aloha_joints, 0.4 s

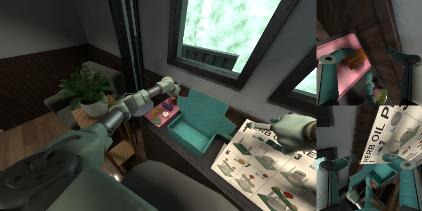R joints 96 54 -76 141 103 -111 -37, 469 -200 290, 64 9 -77, -73 40 -55, 72, tips 0 -44 146, 38 22 147, -39 22 147. L joints 65 24 -58 57 61 -61 -142, 789 222 96, 69 -11 -72, 71 -11 70, 83, tips 0 50 147, 43 -24 146, -43 -25 146. Torso joints 386. Base. Head 27 42. Camera 101 38 607, 65 34 -68, 46 -89 0
[1.136, 0.423, -1.004, 1.003, 1.068, -1.067, -2.484, 0.58, 0.000, 0.050, 0.147, 0.043, -0.024, 0.146, -0.043, -0.025, 0.146, 1.667, 0.935, -1.324, 2.456, 1.798, -1.935, -0.643, 0.51, 0.000, -0.044, 0.146, 0.038, 0.022, 0.147, -0.039, 0.022, 0.147, 0.386, 0.000, 0.000, 0.000, 0.478, 0.739]

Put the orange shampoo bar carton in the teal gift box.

[1.125, 0.363, -1.015, 0.853, 1.048, -0.957, -2.583, 0.59, 0.000, 0.050, 0.146, 0.043, -0.024, 0.146, -0.043, -0.025, 0.147, 1.666, 0.935, -1.323, 2.455, 1.798, -1.934, -0.644, 0.51, 0.000, -0.044, 0.146, 0.038, 0.022, 0.147, -0.039, 0.022, 0.147, 0.386, 0.000, 0.000, 0.000, 0.478, 0.739]
